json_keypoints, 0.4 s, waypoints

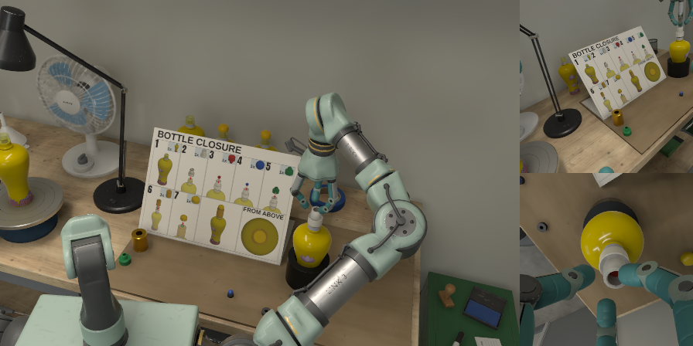R 462 -353 273, 0 -1 -100, 29 -96 1, 27, tips 0 -20 146, 18 10 146, -22 13 148. L 294 350 355, 65 -75 -8, -70 -64 32, 142, tips 0 82 147, 71 -41 147, -71 -41 147. Base. Camera -450 -228 1016, 81 1 -59, 5 -100 6
{"right": {"points": [461.5, -352.1, 393.3, 454.5, -330.4, 273.1, 468.5, -375.7, 273.5], "thumb": [0.0, -19.6, 146.2], "index": [17.8, 10.0, 146.2], "middle": [-21.8, 12.7, 148.0]}, "left": {"points": [216.1, 441.0, 364.0, 237.5, 298.8, 380.7, 351.2, 402.1, 328.9], "thumb": [0.0, 82.0, 146.6], "index": [71.1, -41.1, 146.5], "middle": [-71.1, -41.1, 146.5]}, "base": [0.0, 0.0, 0.000]}

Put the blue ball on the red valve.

{"right": {"points": [435.3, -301.9, 371.5, 423.7, -282.5, 251.5, 447.8, -320.7, 251.5], "thumb": [0.0, -19.7, 146.2], "index": [17.5, 9.8, 146.2], "middle": [-17.8, 10.3, 146.5]}, "left": {"points": [215.9, 441.8, 363.7, 237.2, 299.5, 380.4, 351.0, 402.9, 328.9]}, "base": [-0.1, 0.0, 0.000]}
